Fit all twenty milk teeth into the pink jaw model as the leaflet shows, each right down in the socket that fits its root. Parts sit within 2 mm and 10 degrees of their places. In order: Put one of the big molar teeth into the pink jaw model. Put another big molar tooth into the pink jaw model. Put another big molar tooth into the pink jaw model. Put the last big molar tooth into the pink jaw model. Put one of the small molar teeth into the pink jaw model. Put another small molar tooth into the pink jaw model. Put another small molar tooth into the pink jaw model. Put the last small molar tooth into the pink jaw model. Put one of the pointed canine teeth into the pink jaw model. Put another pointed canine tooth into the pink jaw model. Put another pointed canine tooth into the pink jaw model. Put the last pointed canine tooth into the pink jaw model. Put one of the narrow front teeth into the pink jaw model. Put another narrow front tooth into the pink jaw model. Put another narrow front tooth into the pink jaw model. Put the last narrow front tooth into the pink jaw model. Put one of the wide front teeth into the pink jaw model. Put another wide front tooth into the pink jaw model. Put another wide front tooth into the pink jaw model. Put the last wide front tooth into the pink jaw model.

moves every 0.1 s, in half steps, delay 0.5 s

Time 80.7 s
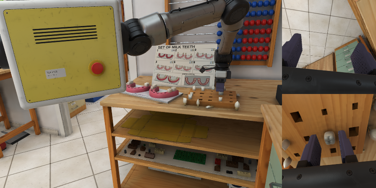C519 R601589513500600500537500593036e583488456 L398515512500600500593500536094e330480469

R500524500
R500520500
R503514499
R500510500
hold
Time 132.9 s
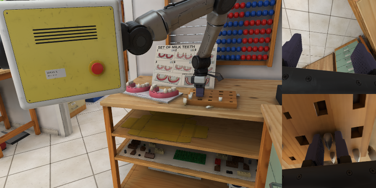C519 R573592511500600501462501408024e577477468 L398515512500600500593500536094e330480469

R569514421499498502500
R564520425
R545522446
R524518470
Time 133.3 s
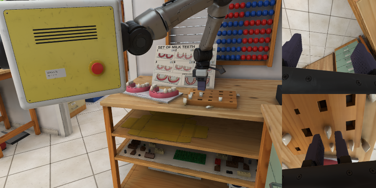C519 R577585507500600501462501407026e576470462 L398515513500600500593500536094e330480469

R509510489
hold
hold
hold
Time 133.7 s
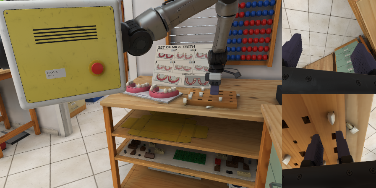C519 R589588492500600500463500407027e578471454 L398515512500600500593500536094e330480469

R500510500
R501518498501500498500
R501524498
R500522500
R500516500
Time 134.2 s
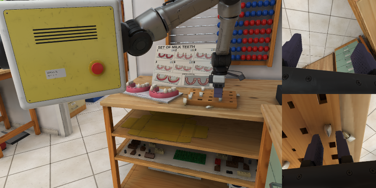C519 R590589491500600500463500407027e578472453 L398515512500600500593500536094e330480469

R500508500
hold
hold
R502500501500498500480
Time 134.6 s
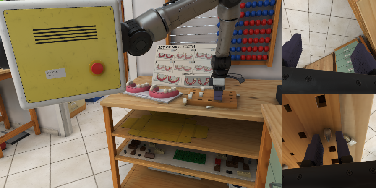C519 R590594491500600501463501407027e579474456 L398515512500600500593500536094e330480469

hold
R500502500
hold
hold
hold
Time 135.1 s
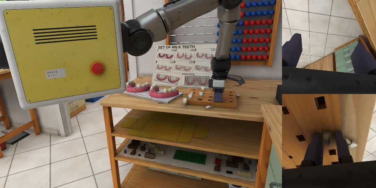C519 R590595491500600501463501407027e579475456 L398515512500600500593500536094e330480469

hold
hold
hold
hold
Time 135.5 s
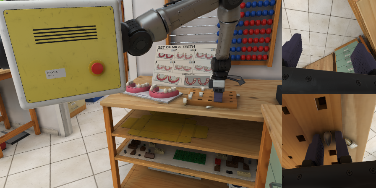C519 R590595491500600501464501407016e579475456 L398515512500600500593500536094e330480469

R500476500e494480494
R499452502e489462481
R498424503e483446465
R488412504e478442457
R464426515500496500500e475446476
R435458529499492502500e476462511
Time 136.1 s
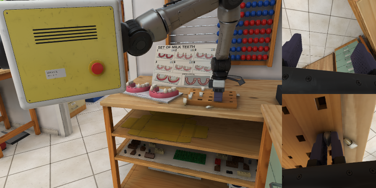C519 R590595491500600501464501407012e579474456 L398515512500600500593500536094e330480469

R403484546499488502500
R382496556499486502500
R370500558500484500500
R368500559500484500500
